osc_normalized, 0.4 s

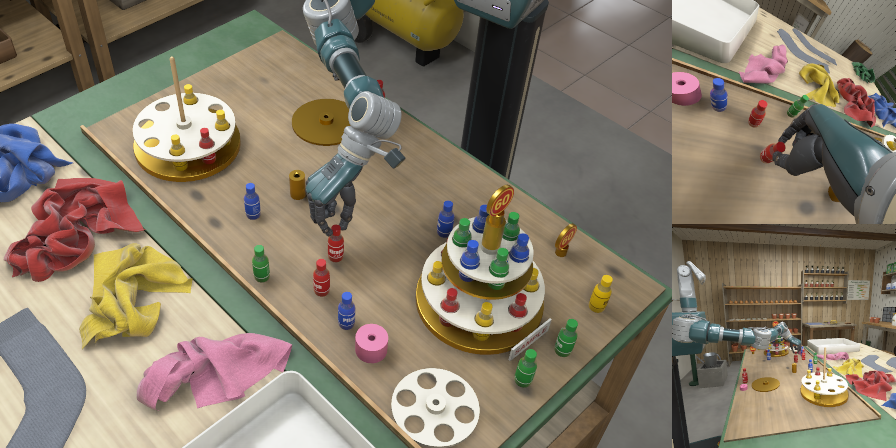R 708 91 91, 7 16 -98, 91 -41 0, 5, tips 15 31 124, 16 59 125, 6 43 72, -10 40 63, -21 39 57. Base. Camera 1490 715 1193, -53 -42 -74, -62 78 0

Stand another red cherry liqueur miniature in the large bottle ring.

[-0.013, -0.027, 0.077, 0.000, 0.000, 0.000, 1.00, 0.000, 0.000, 0.000, 0.000, 0.000, 0.000, 0.000, 0.001, -0.013, 0.000, 0.000, -0.014, 0.005, 0.007, -0.008, 0.000, 0.000, 0.000]
